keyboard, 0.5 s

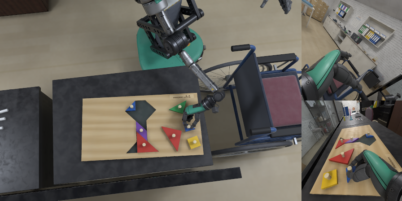R 191 1307 239, -15 71 -69, -98 0 21, 5, tips 15 31 125, 16 59 126, 6 43 74, -10 40 66, -21 39 60. L 591 1064 766, -24 20 -95, -96 9 26, 96, tips 15 12 123, 21 -106 124, 4 -106 125, -13 -107 122, -28 -104 102. Camera 1354, 0 96 28, 100 0 0

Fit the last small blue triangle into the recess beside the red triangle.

R> a1 r8 s1 x5 thumb 1 4 -2 index 0 -4 -2 middle 0 0 -3 ring 0 0 -3 little 1 0 -3
